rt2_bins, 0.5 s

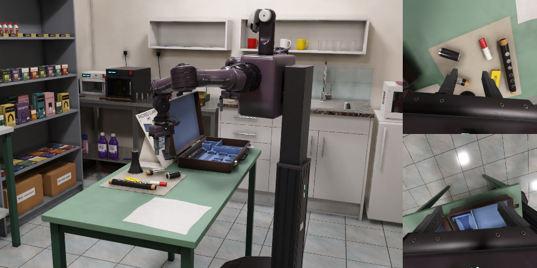R 439 -442 212, 0 0 -100, -100 0 0, 110. L 387 341 147, 0 -1 -100, 23 97 -1, 48. Base. Camera -649 1787 650, 49 -84 -23, -86 -50 2

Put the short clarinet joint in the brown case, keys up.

0 128 128 128 128 128 128 0 134 202 123 128 128 197 145 128 128 128
